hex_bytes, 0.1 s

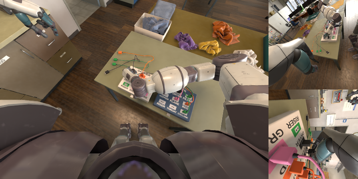R -12 614 399, 31 61 73, -88 -11 46, 8, tips 20 39 153, 23 78 155, 9 56 78. L -462 343 462, -1 100 0, -96 -1 -26, 19, tips 21 -31 153, 22 -86 155, 9 -55 93. Base. Head 0 69. Camera 696, 0 93 36, 100 0 0

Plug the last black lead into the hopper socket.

80E7FE809800800800FFF7FC7E180C7F382A80E8008047F1800800800800800800D54800800800800800800800800800800800800800800
